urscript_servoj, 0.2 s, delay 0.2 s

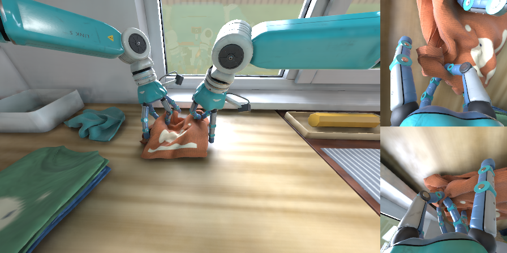R joints 66 27 -70 89 50 -69 -33, 529 -34 50, 38 20 -90, -34 94 6, 0, tips 0 -7 121, 85 0 118, 0 7 120, -75 0 122. L joints 74 29 -79 62 -80 68 -80, 528 83 31, -12 -29 -95, -52 -79 31, 5, tips 0 11 121, 77 0 122, 0 -8 119, -76 0 122. Torso joints 399. Base. Head 0 35. Camera 165 0 268, 82 0 -58, 0 -100 0
servoj([1.1590, 0.4796, -1.2300, 1.5456, 0.8732, -1.1967, -0.5751]) # right
rq_move(255) # right
set_thumb([0.000, -0.007, 0.121]) # right
set_index([0.085, 0.000, 0.118]) # right
set_middle([0.000, 0.007, 0.120]) # right
set_ring([-0.075, 0.000, 0.122]) # right
servoj([1.2964, 0.4980, -1.3758, 1.0879, -1.4003, 1.1827, -1.3938]) # left
rq_move(245) # left
set_thumb([0.000, 0.011, 0.121]) # left
set_index([0.077, 0.000, 0.122]) # left
set_middle([0.000, -0.008, 0.119]) # left
set_ring([-0.076, 0.000, 0.122]) # left
set_torso([0.399])
set_base([0.000, 0.000, 0.0000])
set_head([0.0016, 0.6118])

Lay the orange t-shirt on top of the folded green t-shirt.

servoj([1.1909, 0.4190, -1.2061, 1.3534, 1.0784, -1.2361, -0.7408]) # right
set_thumb([0.000, 0.009, 0.111]) # right
set_middle([0.000, -0.014, 0.105]) # right
servoj([1.2981, 0.4544, -1.3651, 0.9891, -1.3593, 1.2349, -1.4483]) # left
rq_move(255) # left
set_thumb([0.000, -0.006, 0.110]) # left
set_index([0.077, 0.000, 0.121]) # left
set_middle([0.000, 0.013, 0.104]) # left
set_base([0.000, 0.000, 0.0002])
set_head([0.0016, 0.6144])
